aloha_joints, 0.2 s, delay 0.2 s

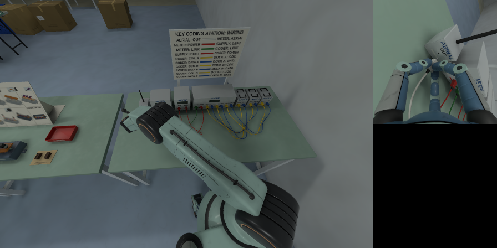R joints -41 69 64 88 -39 4, 657 396 66, 79 -9 -60, 19 -90 39, 6, tips 0 -15 145, 2 1 139, -13 7 146. Torso joints 307. Base. Head -11 56. Camera 40 197 767, 54 -11 -83, -19 -98 0
[-0.713, 1.205, 1.125, 1.539, -0.677, 0.063, 0.04, 0.000, -0.015, 0.145, 0.002, 0.001, 0.139, -0.013, 0.007, 0.146, 0.307, 0.000, 0.000, 0.000, -0.196, 0.983]

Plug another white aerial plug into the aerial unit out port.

[-0.707, 1.258, 1.050, 1.569, -0.695, 0.038, 0.00, -0.001, -0.006, 0.140, 0.007, 0.003, 0.142, -0.004, -0.006, 0.138, 0.307, 0.000, 0.000, 0.000, -0.196, 0.983]
